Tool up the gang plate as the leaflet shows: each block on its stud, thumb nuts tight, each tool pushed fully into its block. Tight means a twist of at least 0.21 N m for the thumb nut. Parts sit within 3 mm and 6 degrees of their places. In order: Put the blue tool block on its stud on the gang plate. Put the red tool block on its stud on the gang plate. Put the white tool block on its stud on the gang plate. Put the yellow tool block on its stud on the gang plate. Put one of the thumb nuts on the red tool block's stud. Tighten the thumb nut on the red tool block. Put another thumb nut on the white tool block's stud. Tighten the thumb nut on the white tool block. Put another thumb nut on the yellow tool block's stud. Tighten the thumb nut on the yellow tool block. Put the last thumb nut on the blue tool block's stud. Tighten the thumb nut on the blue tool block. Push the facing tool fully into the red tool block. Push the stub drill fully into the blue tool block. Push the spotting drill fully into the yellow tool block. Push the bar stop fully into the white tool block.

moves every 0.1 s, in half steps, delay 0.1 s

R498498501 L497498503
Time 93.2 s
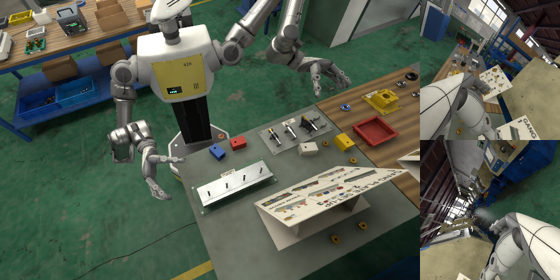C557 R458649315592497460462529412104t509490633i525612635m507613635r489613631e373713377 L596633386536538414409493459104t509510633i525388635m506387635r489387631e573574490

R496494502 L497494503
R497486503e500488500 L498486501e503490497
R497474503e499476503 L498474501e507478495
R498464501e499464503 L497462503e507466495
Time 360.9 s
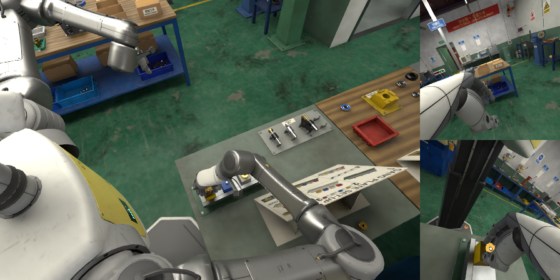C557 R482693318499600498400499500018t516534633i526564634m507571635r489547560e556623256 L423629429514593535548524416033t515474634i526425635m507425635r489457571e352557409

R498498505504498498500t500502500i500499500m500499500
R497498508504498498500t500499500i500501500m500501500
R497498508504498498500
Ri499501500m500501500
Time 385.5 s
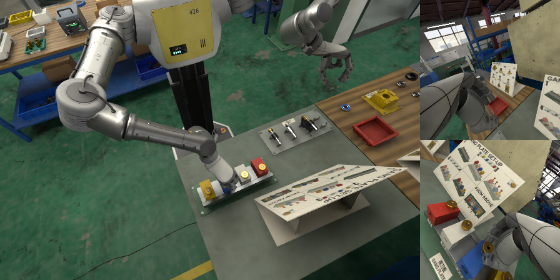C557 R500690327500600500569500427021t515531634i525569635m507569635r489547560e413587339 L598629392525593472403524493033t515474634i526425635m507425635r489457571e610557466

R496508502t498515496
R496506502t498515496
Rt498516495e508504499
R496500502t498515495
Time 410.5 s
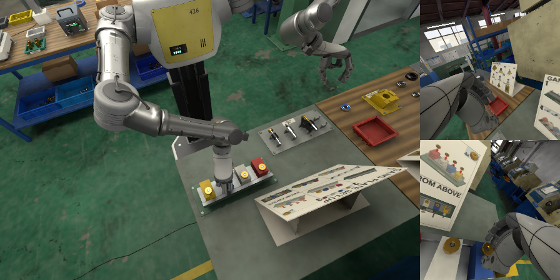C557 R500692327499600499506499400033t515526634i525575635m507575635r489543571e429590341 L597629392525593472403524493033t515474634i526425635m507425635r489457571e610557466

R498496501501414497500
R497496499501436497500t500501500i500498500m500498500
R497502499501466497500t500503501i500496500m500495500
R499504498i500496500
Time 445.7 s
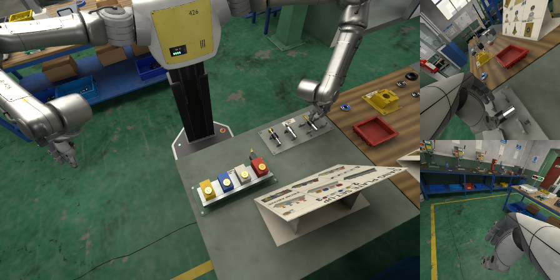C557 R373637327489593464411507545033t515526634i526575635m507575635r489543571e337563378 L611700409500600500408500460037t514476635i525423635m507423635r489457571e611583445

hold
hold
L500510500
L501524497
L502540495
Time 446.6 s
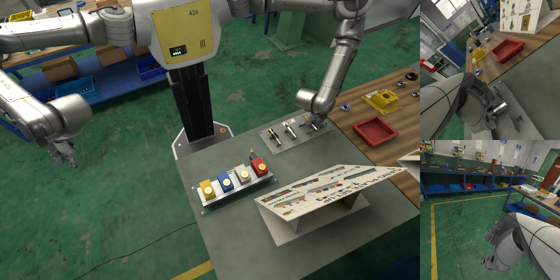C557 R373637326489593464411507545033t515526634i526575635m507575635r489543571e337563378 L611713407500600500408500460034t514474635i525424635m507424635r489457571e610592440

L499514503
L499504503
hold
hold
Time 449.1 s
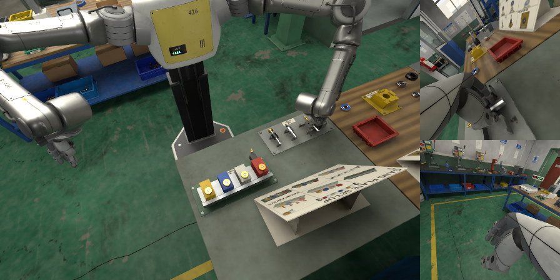C557 R373637327489592464411507545033t515526634i526575635m507575635r489543571e337563378 L612715406500600500409500459019t516468635i524434635m506431635r489455561e609594438

Lt502484495
Lt502484495
Lt502483495
L502500499500500500500t502483495
Lt502484495
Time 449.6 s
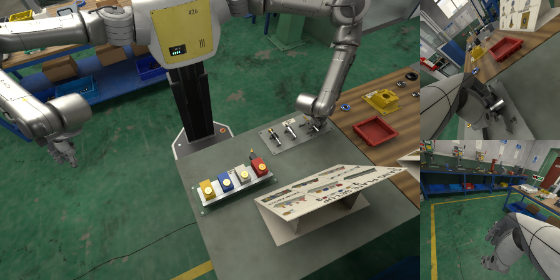C557 R373637327489593464411507545033t515526634i526575635m507575635r489543571e337563378 L612715405501600500409501458019t516468634i523434635m506431635r489453560e609594438

L502500499t502484496
Lt502484496
L501498502500500500500t502484496
Lt502484495
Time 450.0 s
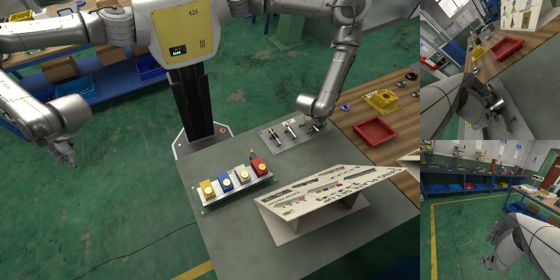C557 R373637327489593464411507545033t515526634i526575635m507575635r489543571e337563378 L612715406501600500410501457019t516467635i524433635m506431635r489453560e609594438

Lt502484495i500506498
Lt502484495
L499498503500500500500
hold
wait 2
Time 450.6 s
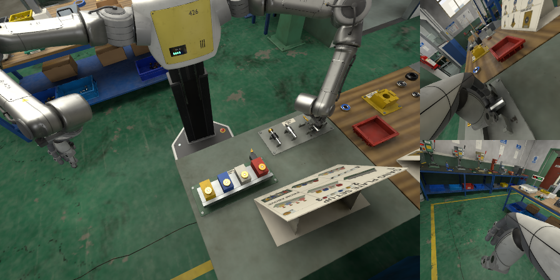C557 R373637327489593464411507545033t515526634i526575635m507575635r489543571e337563378 L612715406501600500410501457019t516467634i525433635m507430635r489453560e609594438

hold
L506498493500504500500t501491498i499504499m500504499
L509500485501508502500t500499500i500501500m500501500
L507500486t500501500i501499500m500499500
L506500489498504501500i501498500
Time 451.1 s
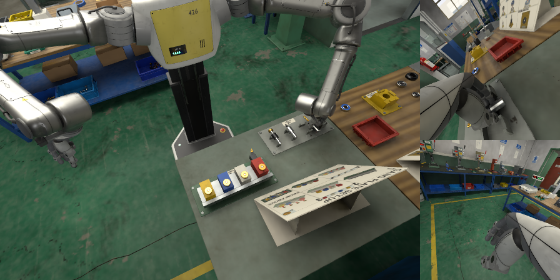C557 R373637327489592464411507545033t515526634i526575635m507575635r489543571e337563378 L612715405500600501409501459021t515469635i523434635m507430635r489453560e609594438

L506500489t500499499i502497500m500498500
L506498489t500497499i501498500m500499500
L504492490t500501500i502493501m500497500
L505484491t499505500i503488501m500494500r500501503
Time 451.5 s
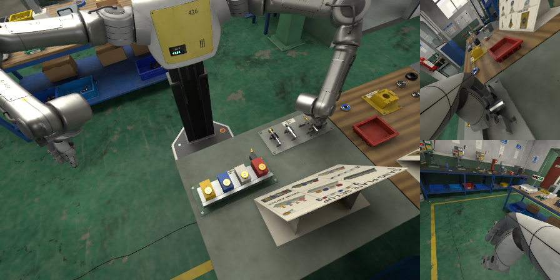C557 R373637327489593464411507545033t515526634i526575635m507575635r489543571e337563378 L612715405500600500409500459023t515470634i523435634m507429635r489453560e609594438

L504470494499502498500t499509499i504483501m500492500r500502506
L500458500498502494500t499507499i504479501r500503507
L492454516498502490500t500503500i505481501m500498500r500502507
L482452529498502486500i503487500
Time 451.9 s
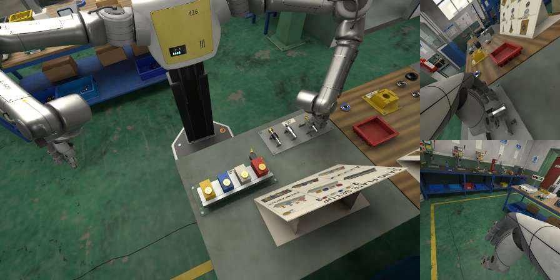C557 R373637326489593464411507545033t515526634i526575635m507575635r489543571e337563378 L612708404503600499409502459042t514478634i526419635m507421635r489456567e609590439

L482458529498502486500i500501500r500500503
L483470522500500489500i498508500
L489484511500500494500i498509500
hold
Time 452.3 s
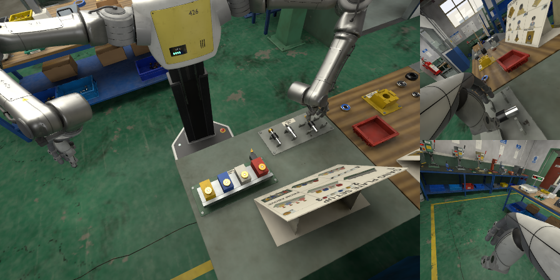C557 R373637327489593464411507545033t515526634i526575635m507575635r489543571e337563378 L609700409512599498409510460042t514478634i527418635m507421635r489457571e610586441

hold
L501500502
hold
hold
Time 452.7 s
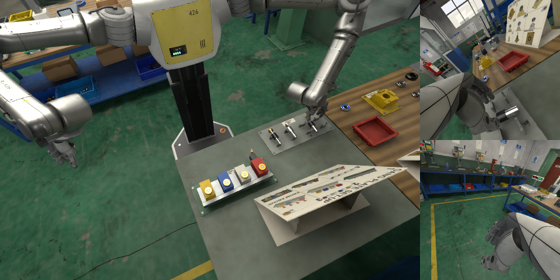C557 R373637326489593464411507545033t515526634i526575635m507575635r489543571e337563378 L609700409512599498409510460040t514478634i526421635m507421635r489456571e610586441

hold
hold
L503510501503504503500t500499500m500501500
L506524500504510505500t500497499i499500500
L508540499505514507500t501490498i499504500m500504499r500500498
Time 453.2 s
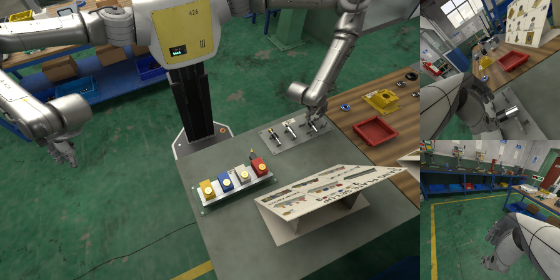C557 R373637327489593464411507545033t515526634i526575635m507575635r489543571e337563378 L609701409512599498408510461040t514478634i526421635m507421635r489456571e610586440

L509548501507514508500t500498500i500502500m500502500r500500501
L506546504505510507500t500498500i500501500r500500501
L502538504t500492499i500504500m500505499r500500498
L500526504t500501500i500500501m500501500r501500500
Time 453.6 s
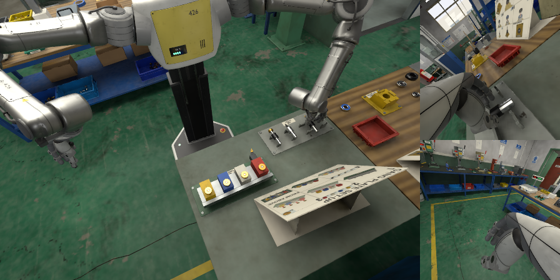C557 R373637327489593464411507545033t515526634i526575635m507575635r489543571e337563378 L610711409507600502405507470033t515473634i526423635m507424635r489457571e609592439

L499512503500500500500t499504501m500499501r500500501
L499504503m500497501r500500502
hold
hold
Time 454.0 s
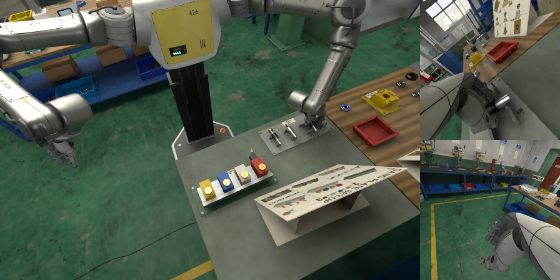C557 R373637327489593464411507545033t515526634i526575635m507575635r489543571e337563378 L610715409506600502405507470034t515474634i526424636m507424635r489457571e609594438

Lt500497500i500504500m500502500
Lt501494500i500507500m500505500
Lt501494500i500507499m500505500
Lt501495500i500507499m500505500
Lt501496500i500502500m500505500
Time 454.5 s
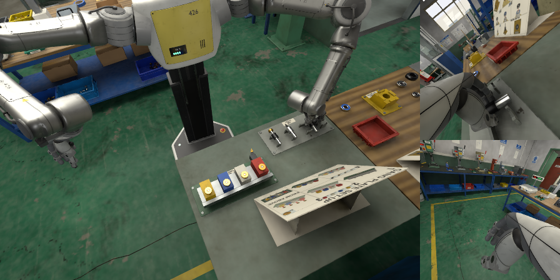C557 R373637327489593464411507545033t515526634i526575635m507575635r489543571e337563378 L610715409506600502405507470025t515470634i526429636m507428635r489456572e609594438

Lt500499500i500501500m500501500
Lt501488497i499506498m500505498r500500498
Lt502478492i498511496m500510495r500500497
Lt503471489i498514495m499513494r500500497
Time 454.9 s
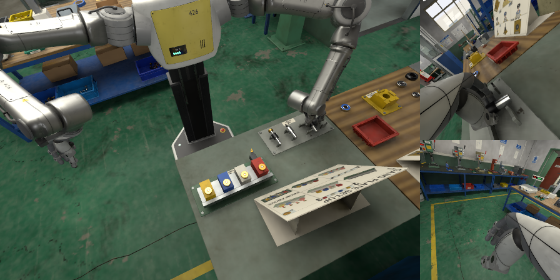C557 R373637327489593464411507545033t515526634i526575635m507575635r489543571e337563378 L610715409506600502405507470021t515468634i526431635m507430635r489456570e609594438

Lt503473489r500500497
Lt503473490i498515495m499513495r500500497
Lt503473490r500500497
Lt502473490r500500497
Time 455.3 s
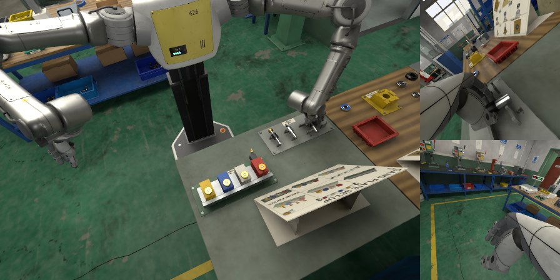C557 R373637327489593464411507545033t515526634i526575635m507575635r489543571e337563378 L610715409506600502405507470020t516467634i526431635m506430635r489456567e609595438

Lt502473490r500499497
L499490503t502473490r500499497
L498480501t502473490r500499497e498486496
L488464496497500497500t502473490r500499498e498476494
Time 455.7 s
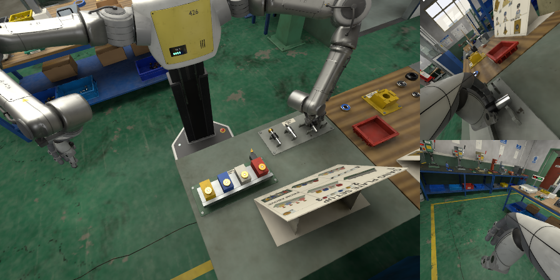C557 R373637327489593464411507545033t515526634i526575635m507575635r489543571e337563378 L610714409506600502405507471020t516467634i526431635m506431635r489455563e609593438

L473450492491500495500t502473490r500499498
L448446483485498491500t502473490r500499499
L424448473479498487500t502473490r500499499
L408450466475498482500t502473490
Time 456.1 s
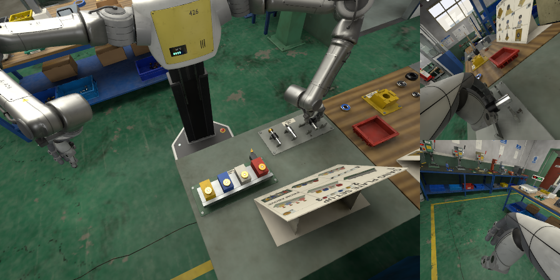C557 R373637327489593464411507545033t515526634i526575635m507575635r489543571e337563378 L605706407510599496405508470020t516467634i526431635m506431635r489454560e609589437

L402452462473498481500t502473490
L401454463474498483500t502473490
L401456463472498485500t502473490
L401458463476498488500t502473490e444520415
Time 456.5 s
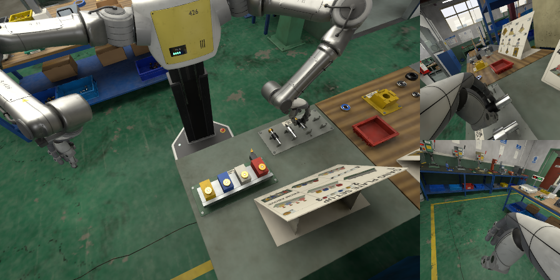C557 R373637326489593464411507545033t515526634i526575635m507575635r489543571e337563378 L583694397523594476407514466020t516467634i526432635m506431635r489454560e600593420

L400464461481500495500t502473490e426498403
L401474458488502503500t502473490e417478402
L400484456493502509500t502473490e424484421
L400492456497500514500t502473490e439502445
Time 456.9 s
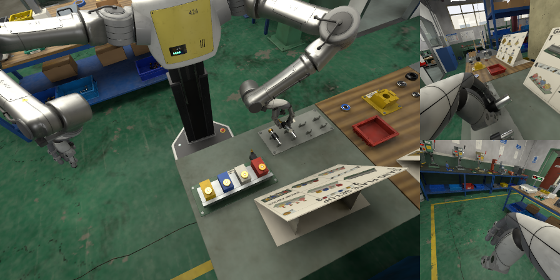C557 R373637326489593464411507545033t515526634i526575635m507575635r489543571e337563378 L561687388525590464407512464020t516467634i526432635m506431635r489454560e584592402

L400496456498500516500t502473490e442506452
L400498456496502517500t502473490e429494449
L398498457495502515500t502473490e428494450
L398498455497502514500t502473490
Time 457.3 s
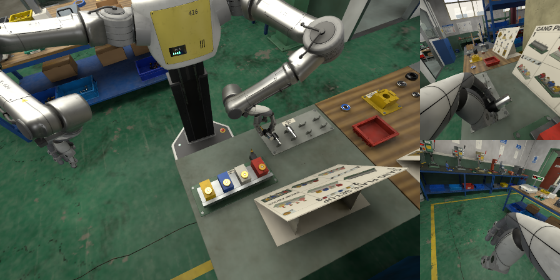C557 R373637326489593464411507545033t515526634i526575635m507575635r489543571e337562378 L542687379517591462407502464020t516467634i526432635m506431635r489454560e573592393

L398498455500502515500t502473490
L399496455505502513500t501473490
L399496453513502510500t501473490
L398496451523500508500t501473490
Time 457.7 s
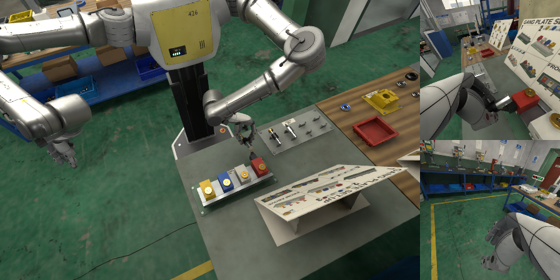C557 R373637326489593464411507545033t515526634i526575635m507575635r489543571e337563378 L520687370508593463407494465020t516467634i526432635m506431635r489454560e559594385

L400498450528500506500t501473490
L405504452532500504500t501473490e403514475
L414514458532500504500t501473490e401512480
L439534467529500501500t501473490e411532489
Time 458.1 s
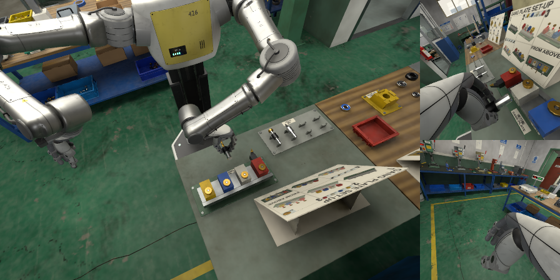C557 R373637326489593464411507545033t515526634i526575635m507575635r489543571e337563378 L498687360505598483407499463020t516467634i526432635m506431635r489454560e540598379

L467554477523500499500t501473490
L493556483517500500500t501473490
L507544484509502501500t501473490
L511526489t501473490
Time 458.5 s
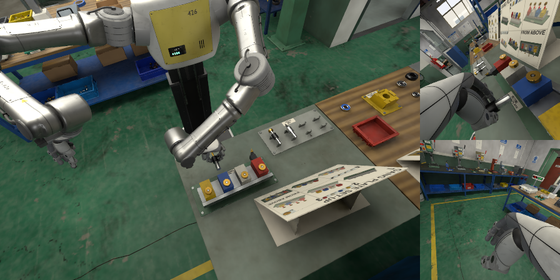C557 R373637326489593464411507545033t515526634i526575635m507575635r489543571e337563378 L488697354506600502407506463020t516467634i526432635m506431635r489454560e525607379

L509512494t501473490
L506504498t501473490
Lt501473490
Lt501473490
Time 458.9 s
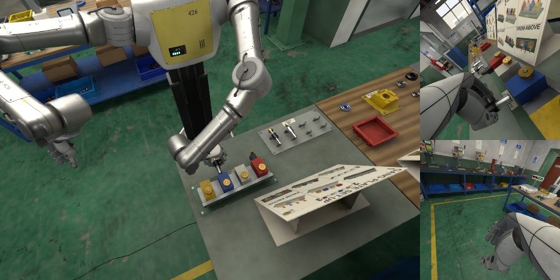C557 R373637326489593464411507545033t515526634i526575635m507575635r489543571e337563378 L490701352506600503407506464020t516467634i526432635m506431635r489454560e524609379

Lt501473490
Lt501473490
Lt501473490
Lt501473490
Lt500473490
Lt500473490
Lt500473490
L502496504t500473490
Lt500473490
Lt500473490
Lt500473490
Lt500473490
Lt500473490
L503496501t500473490
L504496500497498499500t500473490
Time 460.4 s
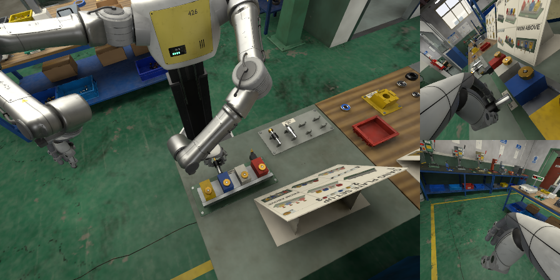C557 R373637326489593464411507545033t515526634i526575635m507575635r489543571e337563378 L490701352506600503407506464020t516467634i526432635m506431635r489454560e524609379

L506496498t500473490
L505496496497500499500t500473490
L505496496t500473490
L506498498t500473490
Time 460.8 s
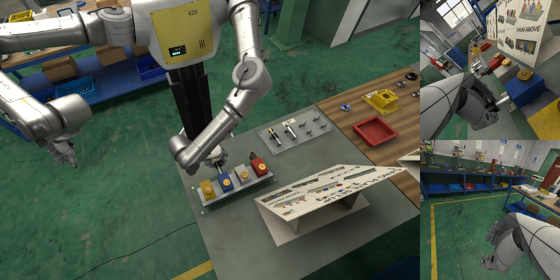C557 R373637326489593464411507545033t515526634i526575635m507575635r489543571e337563378 L491701351506600501407507463020t516467634i526432635m506431635r489454560e524609379

L504498498t500473490
L503496497t500473490
L503496497t500473490
Lt500473490
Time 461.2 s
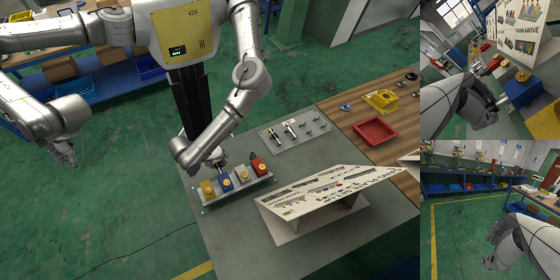C557 R373637326489593464411507545033t515526634i526575635m507575635r489543571e337563378 L491701350507600501407507463020t516467634i526431635m506431635r489454560e524609379

L503496501t500473490
L501496502t499473490
Lt499473490
Lt499473490
Lt499473490
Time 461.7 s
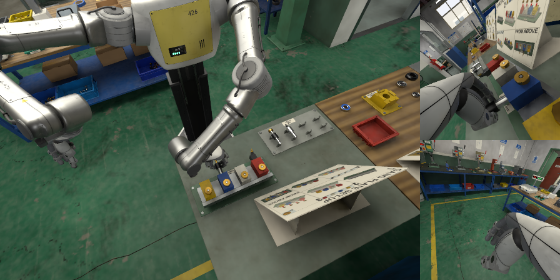C557 R373637326489593464411507545033t515526634i526575635m507575635r489543571e337563378 L491701349506600501407507463020t516467634i526431635m506431635r489454560e524609379

L503496501t499473490
L504496498t499473490
L504496494t499473490
L504498494t499473490
L506498493t499473490
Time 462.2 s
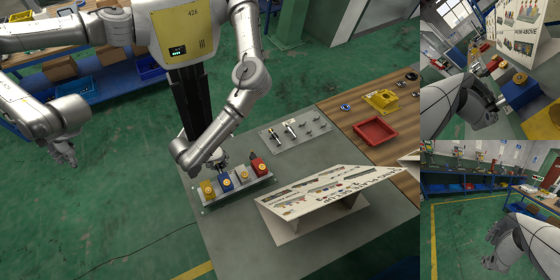C557 R373637326489593464411507545033t515526634i526575635m507575635r489543571e337563378 L492701348506600502407507463020t516467634i526431635m506431635r489454560e524609379

L506496493t499473490
L505496491t499473490
L505496491t499473490
L505496491t499473490
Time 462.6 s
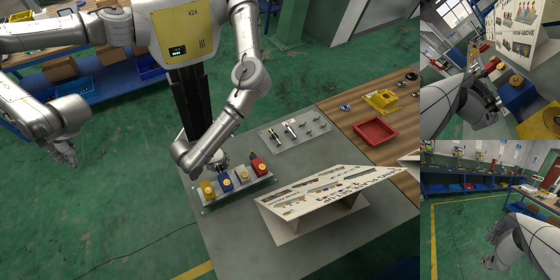C557 R373637327489593464411507545033t515526634i526575635m507575635r489543571e337563378 L493701346506600502407507463020t516467634i526432635m506431635r489454560e523609379

L505496491t499473490m500512495
L507494491t499473490
L507494491t499473490
L507494491t499473489
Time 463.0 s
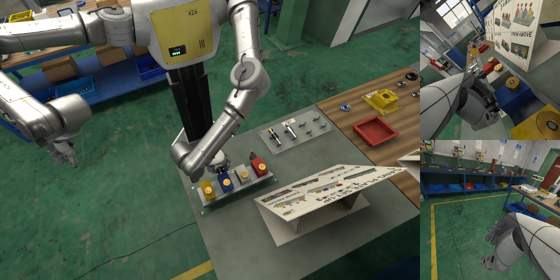C557 R373637326489593464411507545033t515526634i526575635m507575635r489543571e337563378 L493701344506600502407507463020t516467634i526432635m507431635r489454560e522609379

L507494491t499473489
L507494491t499473489
L506494493t499473490
L505494496t499473490
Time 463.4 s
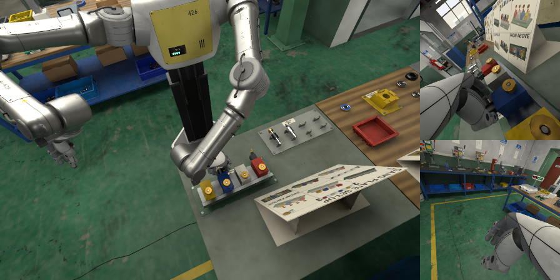C557 R373637327489593464411507545033t515526634i526575635m507575635r489543571e337563378 L494701342506600502407507463020t516467634i525432635m507431635r489454560e522610379

L505494496t498473490
Lt498473490
Lt498473490
Lt498473490
L501498502500500500500t498473490
Lt498473490
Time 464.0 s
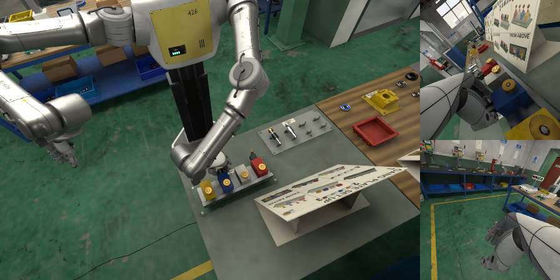C557 R373637327489593464411507545033t515526634i526575635m507575635r489543571e337563378 L494702342506600502408507463020t516467634i525432635m507431635r489454560e522610379

Lt498473490
L503496501t498473490
L502496504t498473490
Lt498473490
L501496502500500500500t498473490
Lt498473490
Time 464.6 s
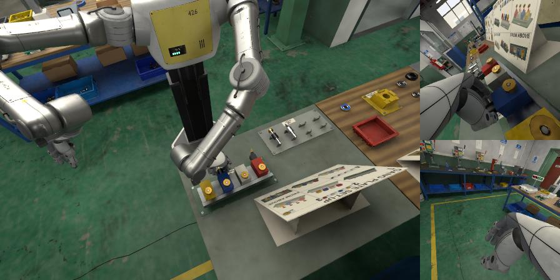C557 R373637326489593464411507545033t515526634i526575635m507575635r489543571e337563378 L494701342506600502408507462020t516467634i525432635m507431635r489454560e522610379

L502496504t498473490
Lt498473490
Lt498473490
Lt498473490
L502498504t498478492i499512496m500509496
L504496498t499491498i500504499m500504499
L504494494498504501500t500501500i500499500m499500500
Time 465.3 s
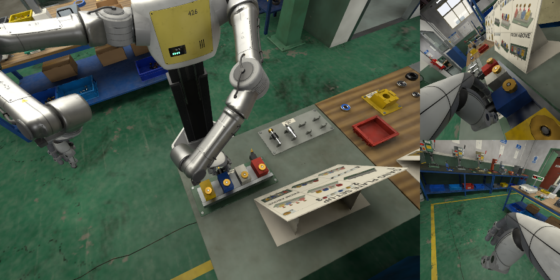C557 R373637327489593464411507545033t515526634i526575635m507575635r489543571e337563378 L494701342506600502408507462020t516468634i526432635m507431635r489454560e522610379

L504494494m500499500
Li500499500
Lt500500499i501499500m500499500
Lt500502500i501497500m500497500
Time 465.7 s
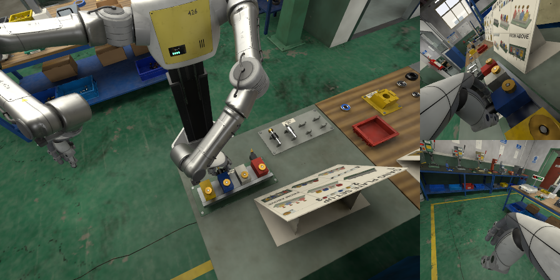C557 R373637327489593464411507545033t515526634i526575635m507575635r489543571e337563378 L494701342506600501407506463024t515470634i524430635m507430635r489454560e522610379

L506496498t499505500i501494500m500495500r500501503
Li502493500r500502506
Lt500502500i502492500m500498500r500503507
Lr500502507
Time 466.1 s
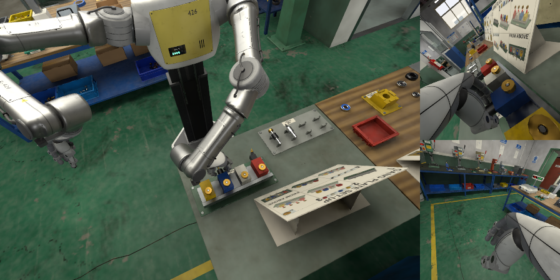C557 R373637327489593464411507545033t515526634i526575635m507575635r489543571e337563378 L494701342506600501407506463031t515474634i524428635m507425635r489455564e522610379

Li503492501r500501505
L506494500
L505488502
L504474505i503494501r500500501
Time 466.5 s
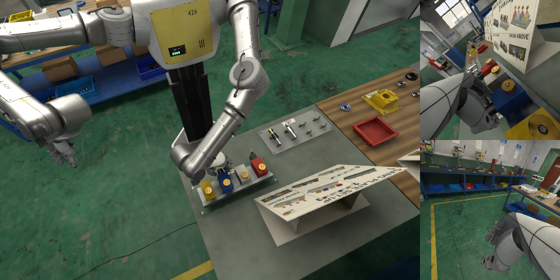C557 R373637327489593464411507545033t515526634i526575635m507575635r489543571e337563378 L494701342506600501407506463033t515474634i525424635m507425635r489457570e522609379

L499464509500500500500t500503500i502496500m500498500
L503456514502492499500i499500500m500497500
L513452521504482498500i498502500
L529460529504466498500t500502500
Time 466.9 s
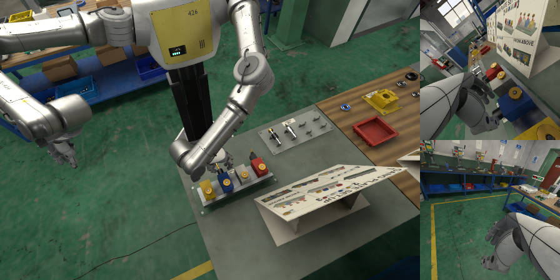C557 R373637326489593464411507545033t515526634i526575635m507575635r489543571e337563378 L495693343506600502409507460039t514476634i527419636m507422635r489457571e525605378

L548472532506454498500e545496505
L560484536507444497500e548498506
L568488539509438496500e556498510
L569488543509434496500e561490512
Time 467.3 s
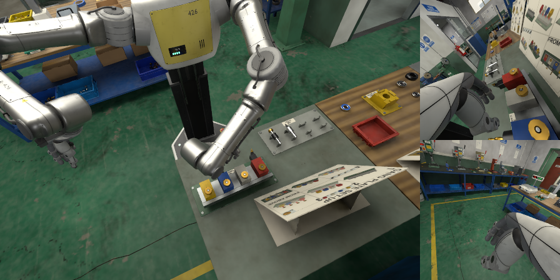C557 R373637326489593464411507545033t515526634i526575635m507575635r489543571e337563378 L506687351507599509432511427040t514477634i526421636m507422635r489457571e538602379

L571490542507434497500e566488514
L571490542507434497500e579500524
L571492542510432498500e587512534
L572496544509432501500
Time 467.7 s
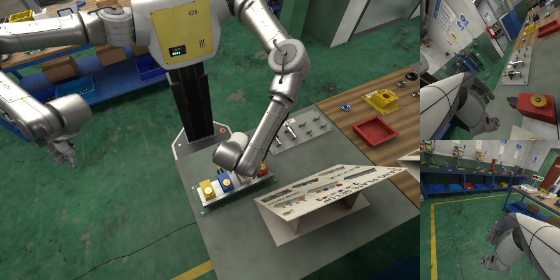C557 R373637327489593464411507545033t515526634i526575635m507575635r489543571e337563378 L519686358504599515468516406040t514477634i526421636m507422635r489457571e550599383

L574500543510434503500
L574506543509434505500
L572510544509434505500
L573512546507434506500
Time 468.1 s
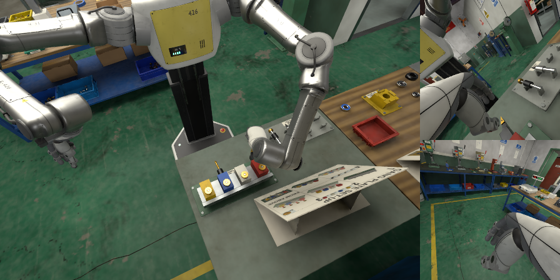C557 R373637326489593464411507545033t515526634i526575635m507575635r489543571e337563378 L533686367493598520515521403040t514477634i526421636m507422635r489457571e572602393

L573512546507434506500
L572514544507434506500
L572514544507434506500
L573514546505434507500
